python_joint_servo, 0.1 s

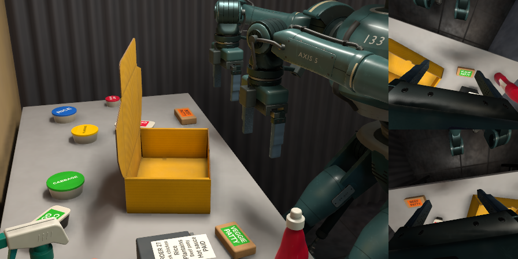R joints 99 59 -84 126 -78 98 -112, 353 -218 158, 0 0 -100, 0 100 0, 110. L joints 102 38 -88 105 102 -97 68, 428 135 176, 0 0 -100, 0 100 0, 110. Torso joints 272. Base. Camera 847 904 577, -31 -86 -40, -94 34 0
right.servo_j([1.722, 1.033, -1.463, 2.196, -1.368, 1.716, -1.960])
right.gripper.move(0.110)
left.servo_j([1.781, 0.663, -1.530, 1.839, 1.776, -1.689, 1.192])
left.gripper.move(0.110)
torso.move(0.272)
base.move(0.000, 0.000, 0.000)

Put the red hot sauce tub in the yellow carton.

right.servo_j([1.721, 1.032, -1.464, 2.193, -1.368, 1.717, -1.961])
left.servo_j([1.780, 0.663, -1.531, 1.837, 1.776, -1.689, 1.190])
base.move(0.045, -0.012, 0.021)
